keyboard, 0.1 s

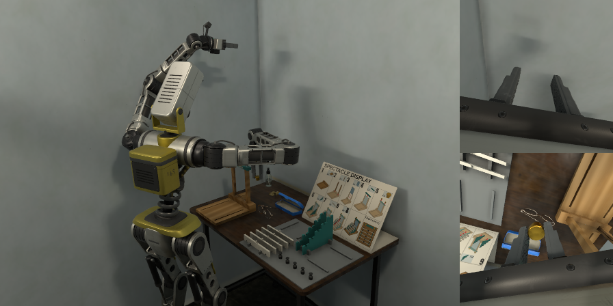R 90 772 1824, 1 100 0, -90 0 43, 24. L 1 169 2029, 82 17 55, 55 0 -83, 48. Base. Camera 1018, -2 33 94, 100 6 0

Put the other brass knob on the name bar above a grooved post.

R> a7 r10 w20 q4 x24
